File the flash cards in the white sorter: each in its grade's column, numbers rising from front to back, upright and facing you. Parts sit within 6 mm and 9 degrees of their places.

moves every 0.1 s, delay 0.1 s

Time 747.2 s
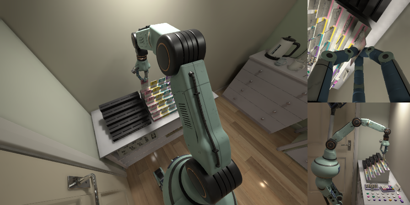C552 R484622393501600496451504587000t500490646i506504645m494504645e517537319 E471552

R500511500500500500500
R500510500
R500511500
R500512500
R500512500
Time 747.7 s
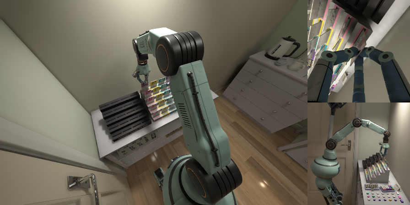C552 R484629393501600496451504587000t500490646i506504645m494504645e516538320 E471552

R500508500
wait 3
Rt500503499i496497498m504497498
Rt500501500i499500500m501500500
Rt500498500i502501500m498501500
Rt500496500i504502500m496502500
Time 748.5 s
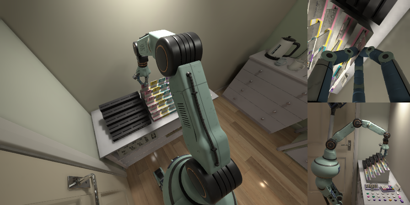C552 R484631393501600496451504587003t500489646i507505646m493505646e516539320 E471552

Rt500493500i506503500m493503500
Rt500494500i506503501m493503501
Rt500497500i505503501m495503501
Rm497502501
Ri502501500
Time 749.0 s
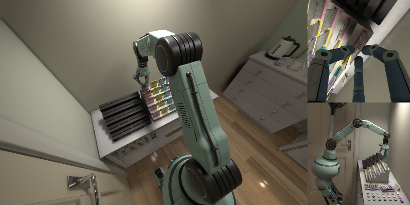C552 R484631393501600496451504587018t500482646i514508646m486508646e516539320 E471552

R500499500
R500496500
R500490500
R501483499
R501477498
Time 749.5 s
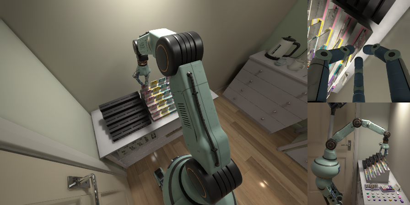C552 R484627393501600496451504587019t500482646i515509646m485509647e517537319 E471552

R504474492t500488500i511506500m489506500
R509473484t500485500i513508500m486508500
R512474478
R513478477t500494500
R512484480
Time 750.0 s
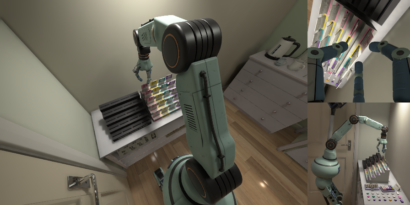C552 R489612384501600497451503587049t500467646i528516646m472516647e521527310 E471552

R509489485
R505493491
hold
hold
hold
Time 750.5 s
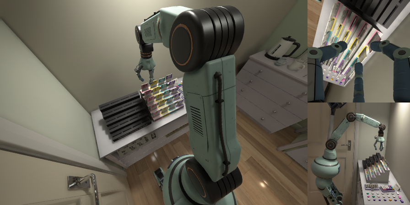C552 R491610380501600496451504587050t500467646i528517646m471517647e524524305 E471552

R500500500
hold
hold
hold
hold
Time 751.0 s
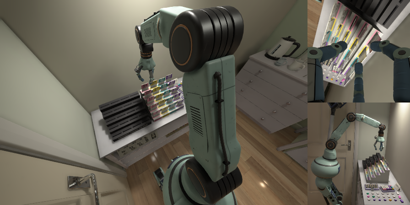C552 R491610380501600496451504587050t500467646i528517646m471517647e524524305 E471552

hold
hold
hold
hold
hold
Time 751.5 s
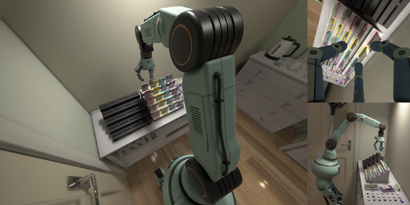C552 R491610380501600496451504587050t500467646i528517646m471517647e524524305 E471552

done
